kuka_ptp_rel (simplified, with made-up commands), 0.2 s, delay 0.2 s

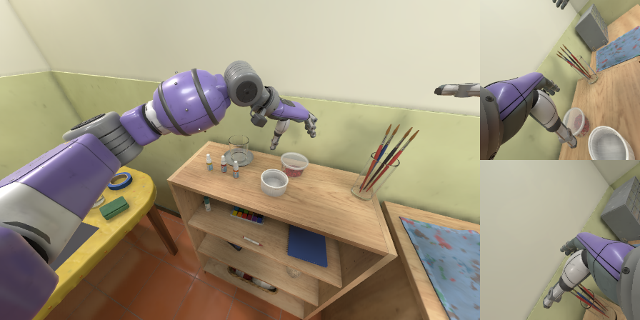R joints 71 41 -20 138 10 -96 126, 532 -219 1304, 89 43 -14, 44 -90 2, 96, tips 15 -12 123, 21 106 124, 4 106 125, -13 107 122. L joints 102 40 -66 101 74 -56 1, 576 40 1134, 30 -12 -95, -53 80 -27, 96, tips 15 12 123, 21 -106 124, 4 -106 125, -13 -107 122. Torso joints 466. Camera 149 32 1367, 74 29 -61, 37 -93 0

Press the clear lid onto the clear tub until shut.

; hold
